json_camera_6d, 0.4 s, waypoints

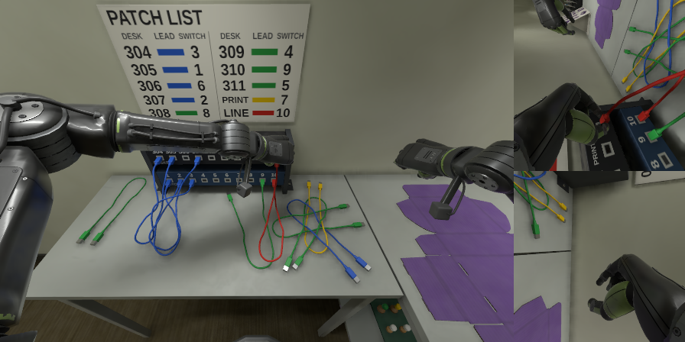R 420 -2 517, 56 24 79, -61 -52 59, 15, tips 15 26 124, 15 68 125, 6 44 74, -10 40 66, -21 39 60. L 62 -29 585, 2 10 99, -100 2 2, 2, tips 16 -35 124, 16 -59 125, 7 -45 63, -10 -43 56, -22 -42 50. Base. Head 0 42. Camera 1351, 0 -75 -66
{"right": {"position": [0.420, -0.002, 0.517], "rotation": [-0.556, 0.819, 0.145, -0.613, -0.522, 0.593], "gripper": 0.015, "thumb": [0.015, 0.026, 0.124], "index": [0.015, 0.068, 0.125], "middle": [0.006, 0.044, 0.074], "ring": [-0.010, 0.040, 0.066], "little": [-0.021, 0.039, 0.060]}, "left": {"position": [0.062, -0.029, 0.585], "rotation": [0.015, 0.995, -0.101, -1.000, 0.017, 0.021], "gripper": 0.002, "thumb": [0.016, -0.035, 0.124], "index": [0.016, -0.059, 0.125], "middle": [0.007, -0.045, 0.063], "ring": [-0.010, -0.043, 0.056], "little": [-0.022, -0.042, 0.050]}, "base": [0.000, 0.000, 0.000], "head": [0.000, 0.726]}

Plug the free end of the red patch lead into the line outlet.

{"right": {"position": [0.420, -0.001, 0.517], "rotation": [-0.556, 0.818, 0.146, -0.613, -0.522, 0.593], "gripper": 0.014, "thumb": [0.014, 0.026, 0.124], "index": [0.015, 0.068, 0.125], "middle": [0.006, 0.043, 0.074], "ring": [-0.010, 0.040, 0.066], "little": [-0.021, 0.039, 0.060]}, "left": {"position": [0.061, -0.030, 0.587], "rotation": [0.014, 0.995, -0.098, -1.000, 0.015, 0.015], "gripper": 0.000, "thumb": [0.016, -0.048, 0.120], "index": [0.018, -0.045, 0.120], "middle": [0.007, -0.045, 0.063], "ring": [-0.010, -0.043, 0.056], "little": [-0.021, -0.042, 0.050]}, "base": [0.000, 0.000, 0.000], "head": [0.000, 0.726]}
